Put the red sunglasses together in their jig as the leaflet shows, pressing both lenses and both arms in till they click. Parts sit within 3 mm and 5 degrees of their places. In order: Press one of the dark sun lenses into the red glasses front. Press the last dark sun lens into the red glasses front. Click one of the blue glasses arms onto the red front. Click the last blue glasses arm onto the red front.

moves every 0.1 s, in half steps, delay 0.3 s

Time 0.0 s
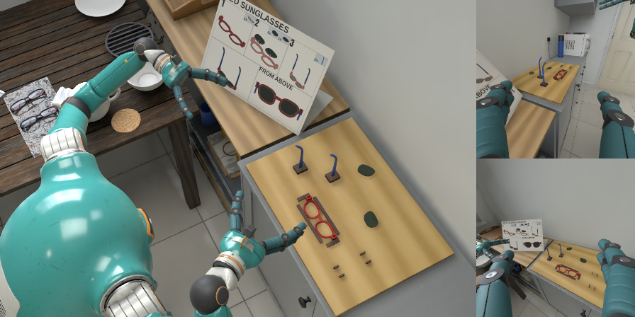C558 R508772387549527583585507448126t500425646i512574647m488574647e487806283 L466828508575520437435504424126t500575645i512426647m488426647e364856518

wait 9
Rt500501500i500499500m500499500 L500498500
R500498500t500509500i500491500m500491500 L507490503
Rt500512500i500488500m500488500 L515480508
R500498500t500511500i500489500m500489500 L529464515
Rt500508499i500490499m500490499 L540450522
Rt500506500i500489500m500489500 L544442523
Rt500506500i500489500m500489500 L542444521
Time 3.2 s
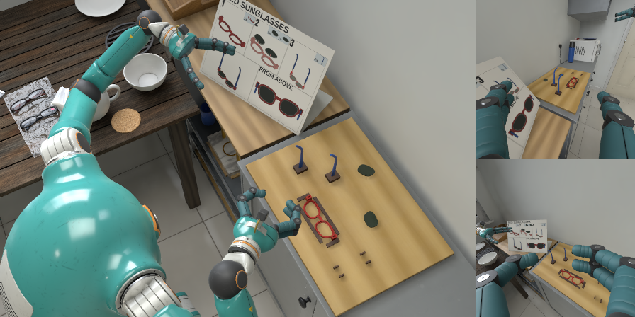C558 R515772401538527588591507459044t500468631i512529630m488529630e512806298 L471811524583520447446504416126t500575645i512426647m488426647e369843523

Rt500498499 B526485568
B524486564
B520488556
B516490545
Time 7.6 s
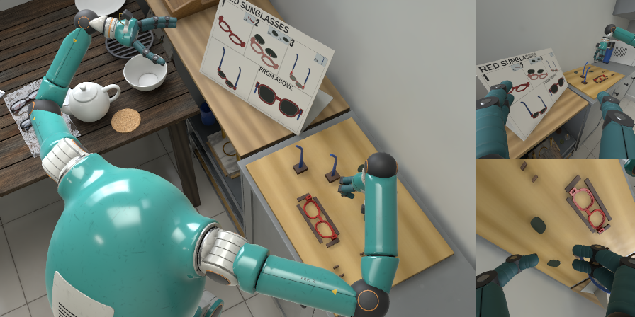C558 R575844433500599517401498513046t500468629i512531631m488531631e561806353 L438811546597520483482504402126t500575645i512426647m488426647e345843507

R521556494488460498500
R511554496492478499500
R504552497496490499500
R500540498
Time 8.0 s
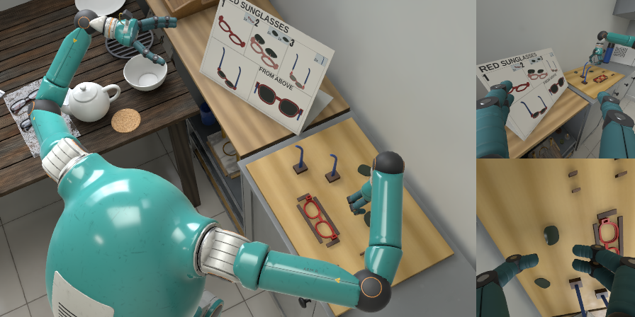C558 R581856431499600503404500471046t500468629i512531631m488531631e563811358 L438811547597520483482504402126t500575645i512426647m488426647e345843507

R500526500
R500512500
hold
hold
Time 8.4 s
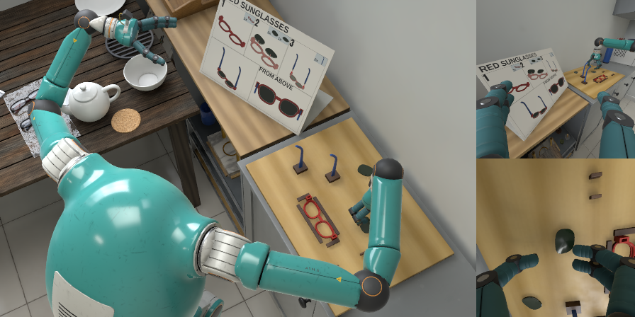C558 R582866431500600500407500464046t500468629i512531631m488531631e563815359 L438811547597520483482504402126t500575645i512426647m488426647e345843507

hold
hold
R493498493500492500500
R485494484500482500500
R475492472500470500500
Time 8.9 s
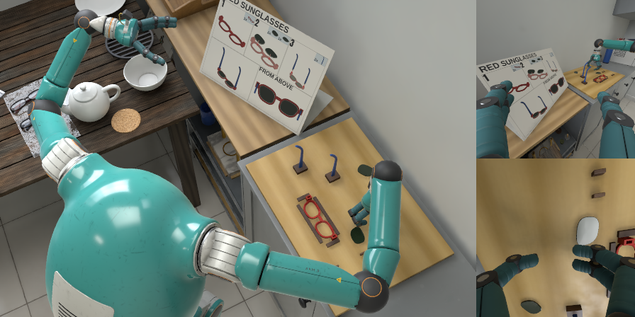C558 R582867431500600500407500464046t500468629i512531631m488531631e563815359 L438811547597520483482504402126t500575645i512426647m488426647e345843507

R465490461500460500500e484466452
R463496462500460500500
R468502467500466502500
R480508477500480502500
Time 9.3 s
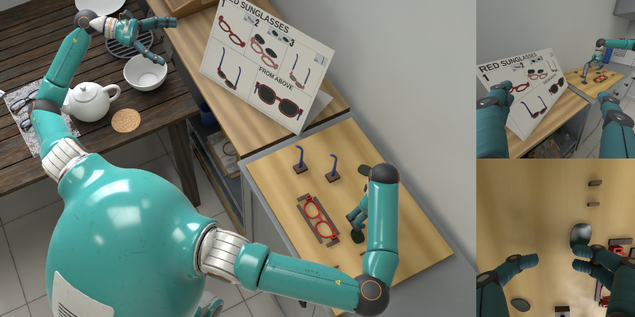C558 R578866426500600500414500449046t500468629i512531631m488531631e561809352 L438811547597520483482504402126t500575645i512426647m488426647e345843507

R490508488500492500500
hold
hold
hold
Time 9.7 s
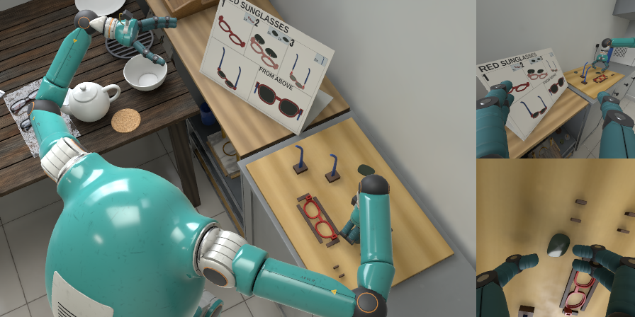C558 R572866420500600500427500432046t500468629i512531631m488531631e558808346 L438811547597520483482504402126t500575645i512426647m488426647e345842507

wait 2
R500506500t500499501i500502501m500502501
R500514498
R500524498500498500500
R500530500
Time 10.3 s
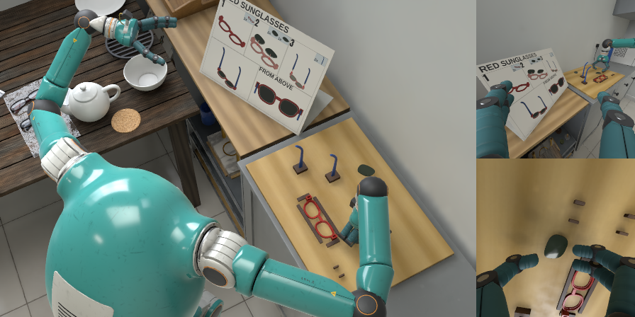C558 R572867420500600500427500432046t500468629i512531631m488531631e558808346 L438811547597520483482504402126t500575645i512426647m488426647e345842507

R500526500
R500522500
R500516500
R500508500
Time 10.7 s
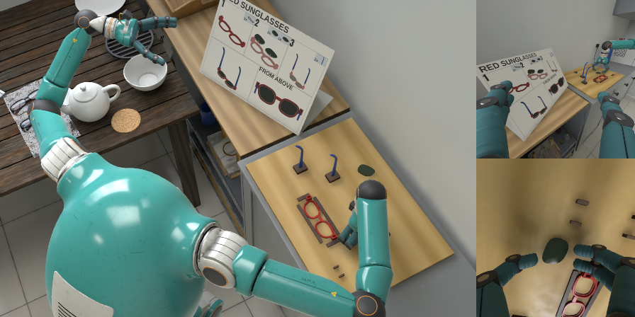C558 R572872420500600500428500431048t500467630i512532631m488532631e558810346 L438811547597520483482504402126t500575645i512426647m488426647e345842507

hold
hold
Rt500504499i500495499m500495499
hold
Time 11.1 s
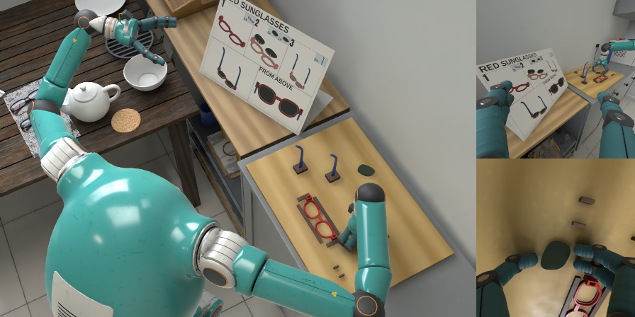C558 R572874420500600500428500431048t500467630i512532631m488532631e558811346 L438811546597520483482504402126t500575645i512426647m488426647e345842507

R502502500
Rt500506500i500495500m500495500
R500500500i500495500
Rm500496500
Rt500498500i500500501m500496500
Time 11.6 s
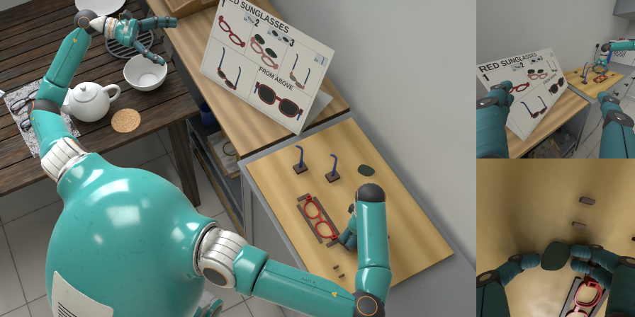C558 R572875419500600500428500431039t500471629i512527630m488527630e558811346 L438811547597520483482504402126t500575645i512426647m488426647e345842507

R500502500i500501500m500496501
Rm500496501
Rm500495500
Rm500495500
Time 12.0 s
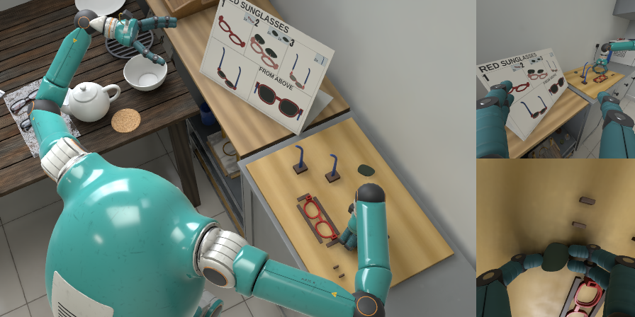C558 R572875419500600500428500431034t500473630i512525630m488522630e558811346 L438811547597520483482504402126t500575645i512426647m488426647e345842507

Rt500502500m500499500
Rt500504499i500498499
Rt500506498i500497499m500499499
Rt500505499m500498499
Rm500497499
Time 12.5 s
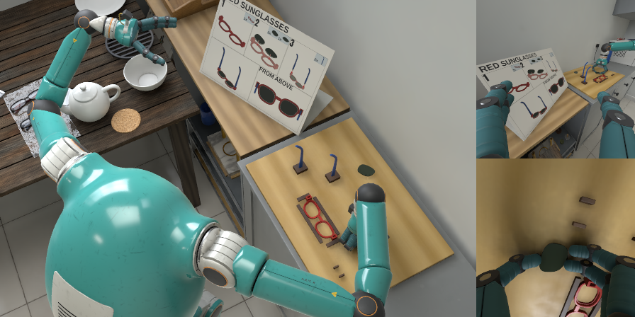C558 R572875420500600500428500431033t500472630i512526630m488519631e558811346 L438811547597520483482504402126t500575645i512426647m488426647e345842507

Rm500496499
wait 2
R500500500
R500496500
R498490500
R498482500
R493474505500498500500
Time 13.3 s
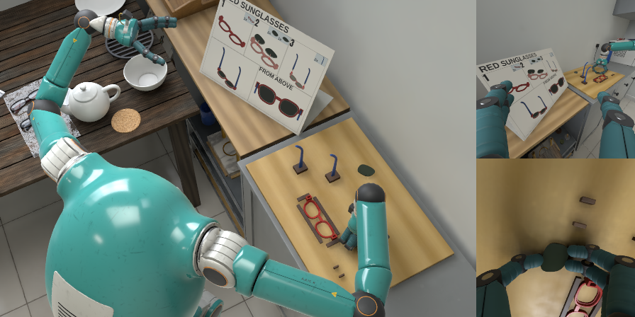C558 R572874420500600500428500431030t500474629i512524630m488520631e558811346 L438811547597520483482504402126t500575645i512426647m488426647e345842507

R486470511500496500500
R469472519500496500500
R452480530500496502500
R434488542500496502500
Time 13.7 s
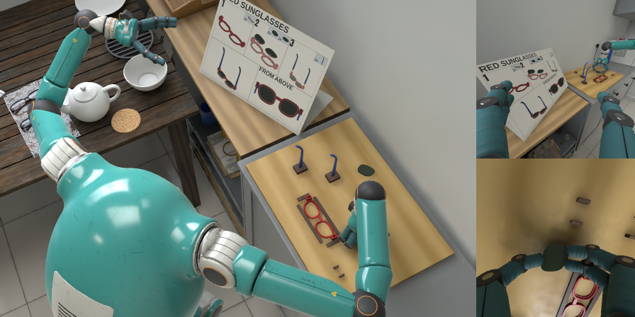C558 R571870420500600500428500430030t500474629i512524630m488520631e559809346 L438811546597520483482504402126t500575645i512426647m488426647e345842507

R421496550500496500500
R420502552500496500500
R425504549500496502500
R438508539500496502500
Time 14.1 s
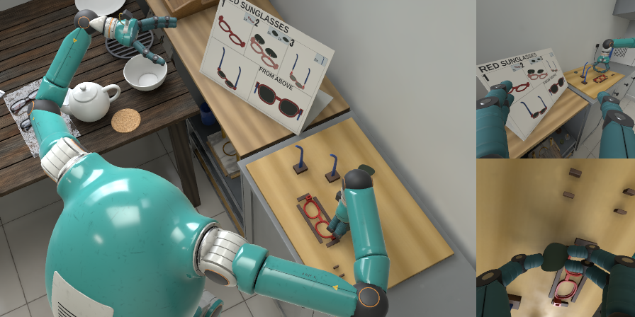C558 R559866427500600500430500428030t500474629i512524630m488520631e562810354 L438811546597520483482504402126t500575645i512426647m488426647e345842507

R454512528
R472514517
R485510509
R494506503
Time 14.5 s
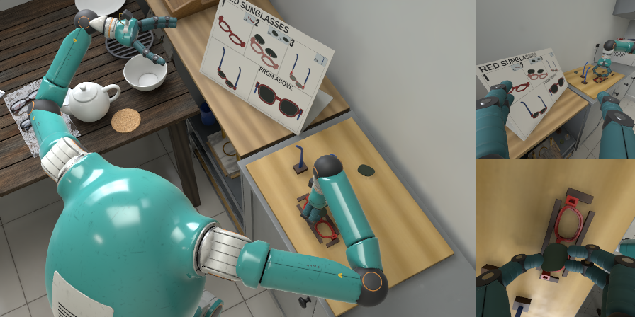C558 R544867437500600500433500426030t500474629i512524630m488520631e564820366 L438811547597520483482504402126t500575645i512426647m488426647e345842507

hold
R500500500
hold
hold
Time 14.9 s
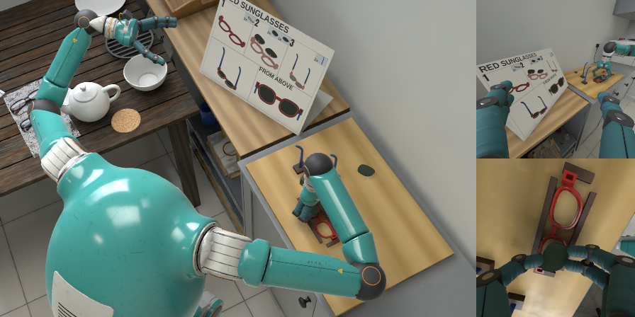C558 R541869439500600500433500426030t500474629i512524630m488520631e564822368 L438811547597520483482504402126t500575645i512426647m488426647e345842507

R502504502
R505510503
R505516503
R505518503
R502514502
R500510500
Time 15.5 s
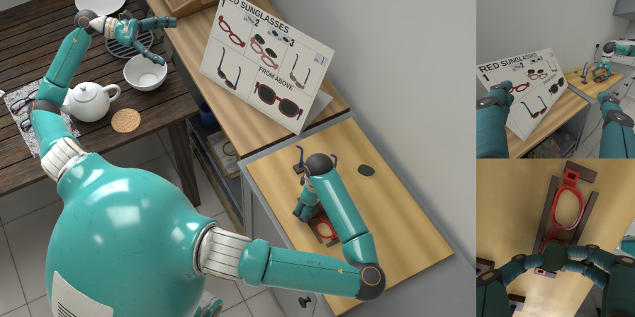C558 R542871439500600500433500426030t500474629i512524630m488520631e564823368 L438811547597520483482504402126t500575645i512426647m488426647e345842507

hold
hold
Rt500502499i500499500m500498499
R500498500t500501500m500499500
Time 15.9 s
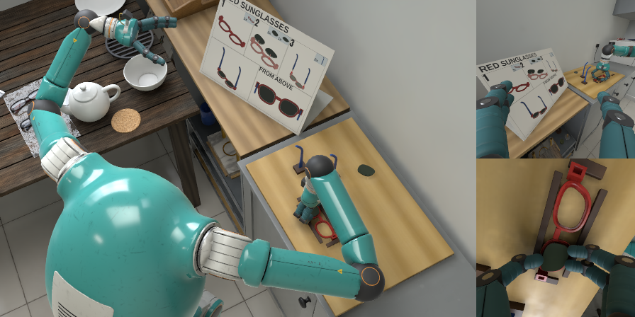C558 R542873439500600500433500426030t500474629i512524630m488520631e563824368 L438811546597520483482504402126t500575645i512426647m488426647e345842507

R500496500t500499500i500501500m500501500
R500492500t500498500i500503500m500502500
Rt500496500i500504500m500504500
Ri500501500
Rt500499500i500501500m500505500
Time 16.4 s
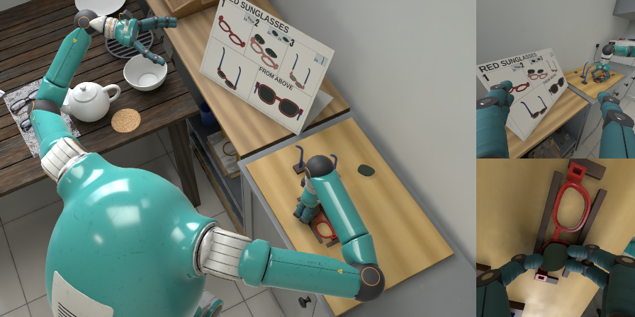C558 R542873439500600500433500426032t500474630i512525630m488521631e564824368 L438811547597520483482504402126t500575645i512426647m488426647e345842507

Rm500504500
Rt500508500i500497501m500495500
R501498504t500514500i500489501m500488500
R499496506i500489501m500488500
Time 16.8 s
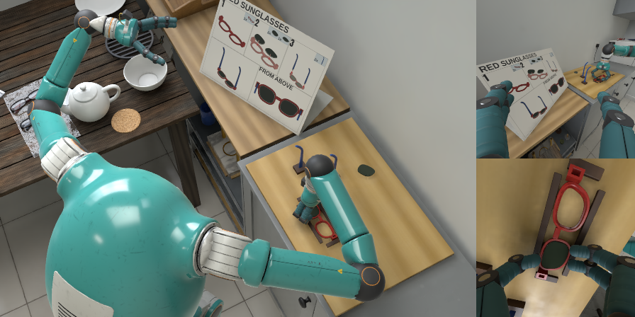C558 R542872439500600500433500426038t500471629i512527630m488526631e564824368 L438811547597520483482504402126t500575645i512426647m488426647e345842507

Rt500508500i500490500m500494500
Rt500501500m500497500
R500502500t500498500
R500504500t500501500i500498500
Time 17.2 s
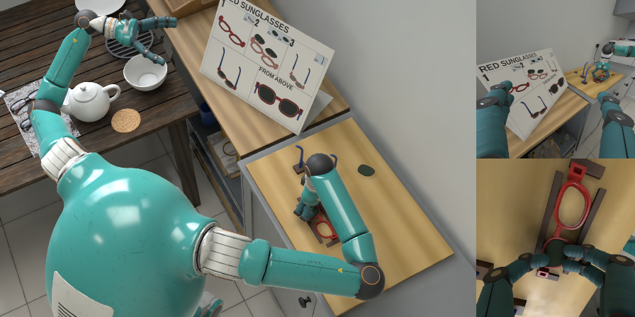C558 R542872440500600500433500426014t500484630i512516631m488515631e564824369 L438811547597520483482504402126t500575645i512426647m488426647e345842507

R500506500t500500499i500498499m500498499
R500506500t500504497i500495498m500495498
R500508500t500501500i500499500m500499500
R500512500t500501501i500501501
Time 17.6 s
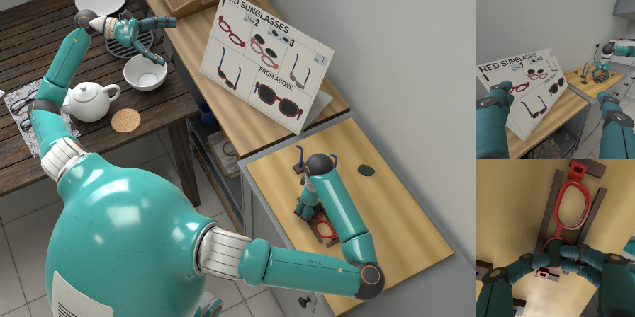C558 R542872440500600500433500426012t500484630i512513631m488513631e564824369 L438811547597520483482504402126t500575645i512426647m488426647e345842507

R500512500m500502501
R500516498m500502501
R500520498i500503501m500503501
R500522498t500499502i500503502m500503502
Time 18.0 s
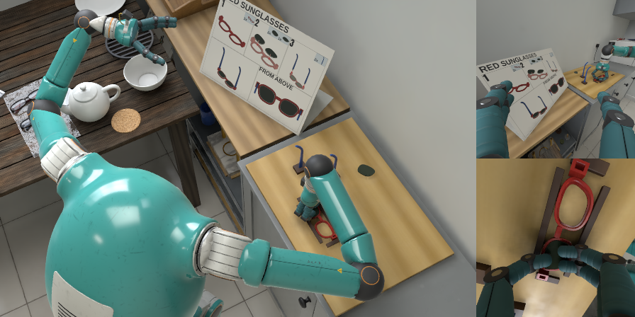C558 R542873440500600500433500426008t500487628i512511630m488511630e563825369 L438811546597520483482504402126t500575645i512426647m488426647e345842507

hold
Rt500498503i500503503m500503503
hold
Rt500498504i500503504m500503504
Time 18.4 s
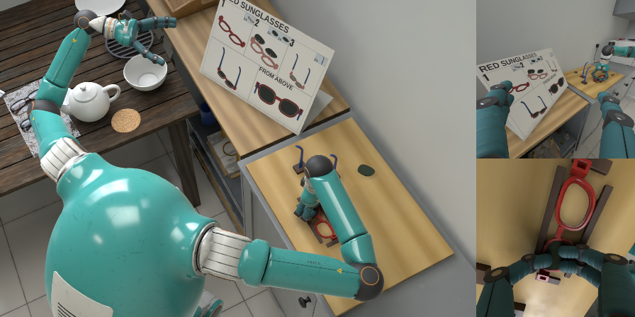C558 R542874440500600501433501426008t500487628i512512629m488512629e563825369 L438811546597520483482504402126t500575645i512426647m488426647e345842507

R497518496t500492504i500509504m500509504
R497510496t500481505i500520504m500520504
R500500498t500472504i500528503m500528503
R506484501t500472503i500527502m500527502
R515470508t500478501i500520499m500520499
R538466520t500495500i500502499m500500499
R560476532t500507499i500492499m500492499
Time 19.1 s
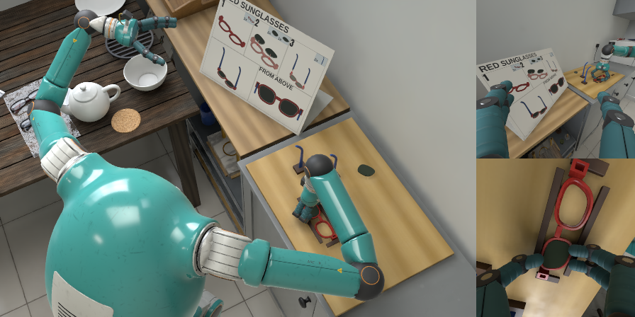C558 R542872440500600500433500426054t500464632i512535632m488535632e564824369 L438811547597520483482504402126t500575645i512426647m488426647e345842507

R579488546500498500500t500511498i500489499m500490499e508488533
R586494554500494498500t500509499i500493500m500493500e508492545
R588494562500490498500t500505499e504502558
R585492569500488498500
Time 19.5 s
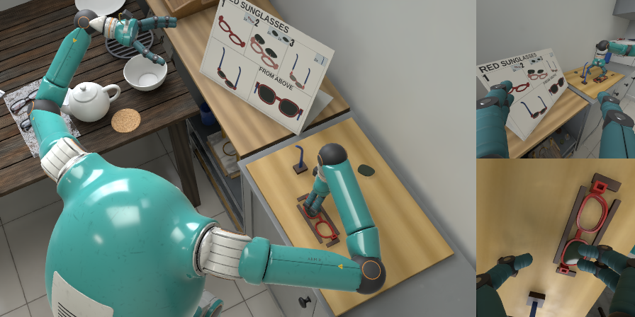C558 R554867447499600500433499426054t500463631i512535631m488534631e565821374 L438811546597520483482504402126t500575645i512426647m488426647e345843507

R581494570502486498500i500499500
R574496565502486498500
R562502554502490498500
R547510541500494498500
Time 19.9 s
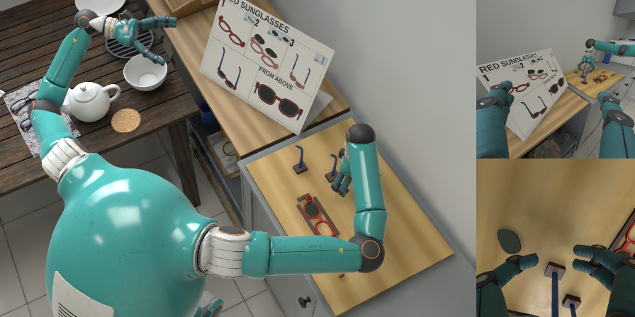C558 R573865462499600500440499420046t500468630i512532631m488531631e565822389 L438811547597520483482504402126t500575645i512426647m488426647e345843507

R533512527500496498500
R517510515
R507504505502500498500
hold
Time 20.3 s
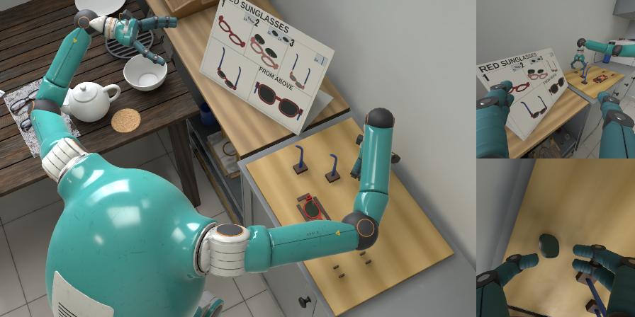C558 R584866471499600499445499417046t500468630i512531631m488531631e563822401 L438811547597520483482504402126t500575645i512426647m488426647e345843507

hold
R500502500
hold
hold
